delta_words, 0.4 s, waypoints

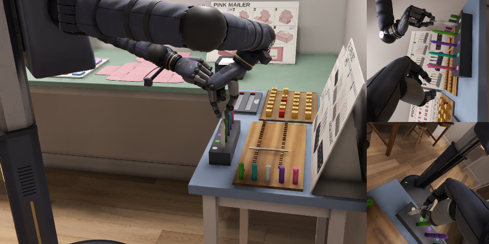R 85 467 1139, -1 100 0, -99 -1 -12, 0, tips 15 36 124, 16 56 126, 7 45 63, -10 43 56, -22 41 51. L 67 486 1392, 77 64 -1, -30 37 88, 9, tips 15 -30 124, 15 -63 125, 6 -44 74, -10 -40 66, -21 -39 60. Base. Camera 615, -2 39 92, 100 5 0

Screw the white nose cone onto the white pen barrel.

R down 15 away 1 tipleft 1t502512496i502488495m500500500r500499500l500500500 L right 0 close 1t500500500i500499500m500500499r500500500l501500499
